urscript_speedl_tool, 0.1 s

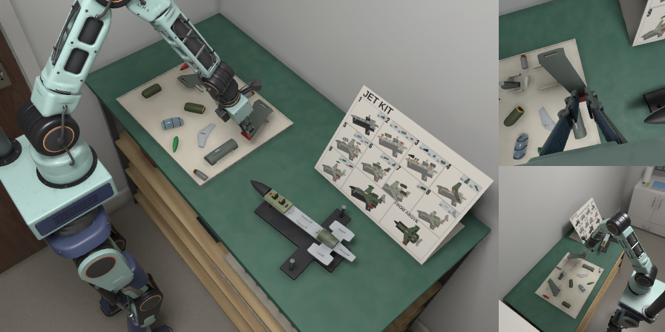R -2 1091 964, 26 94 23, 66 0 -75, 15. Base. Camera 1203, 0 80 60, 100 0 0

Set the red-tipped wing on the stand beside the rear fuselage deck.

speedl(in_tool([-0.102, 0.240, -0.089, 0.02, 0.02, -0.08]), a=5)
rq_move(231)
set_base([0.000, 0.000, 0.00])
